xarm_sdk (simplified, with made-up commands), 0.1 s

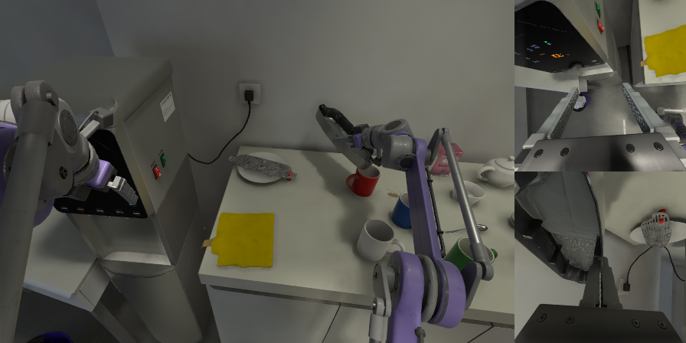R 835 -205 366, 71 47 -52, -58 81 -7, 2. L 370 328 505, 45 22 -86, -1 -97 -25, 80. Camera 42 8 854, 77 7 -64, 9 -100 0
right.set_servo_cartesian([835.4, -205.0, 365.8, -172.2, 58.1, -137.5])
right.set_gripper_position(22)
left.set_servo_cartesian([369.6, 328.3, 505.4, -163.7, -25.9, -7.8])
left.set_gripper_position(846)

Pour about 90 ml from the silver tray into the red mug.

right.set_servo_cartesian([836.5, -205.9, 367.7, -171.6, 58.5, -137.0])
right.set_gripper_position(0)
left.set_servo_cartesian([369.4, 328.4, 505.5, -163.7, -26.0, -7.8])
